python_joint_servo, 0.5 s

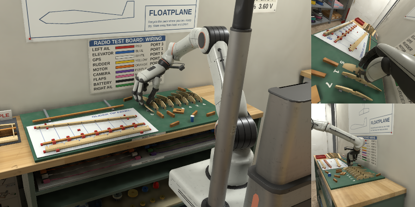R joints 11 34 81 18 94 -141, 650 53 46, -3 15 -99, 6 99 15, 15, tips 21 49 176, 33 85 178, 9 85 178, -14 57 93, -30 55 84. Torso joints 427. Camera -654 720 669, 80 -45 -40, -47 -88 4
arm.servo_j([0.194, 0.602, 1.417, 0.308, 1.644, -2.455])
arm.gripper.move(0.015)
arm.move_thumb(0.021, 0.049, 0.176)
arm.move_index(0.033, 0.085, 0.178)
arm.move_middle(0.009, 0.085, 0.178)
arm.move_ring(-0.014, 0.057, 0.093)
arm.move_little(-0.030, 0.055, 0.084)
torso.move(0.427)

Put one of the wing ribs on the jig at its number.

arm.servo_j([0.194, 0.579, 1.386, 0.273, 1.690, -2.433])
arm.move_thumb(0.021, 0.049, 0.177)
arm.move_middle(0.009, 0.085, 0.177)
arm.move_ring(-0.014, 0.057, 0.094)
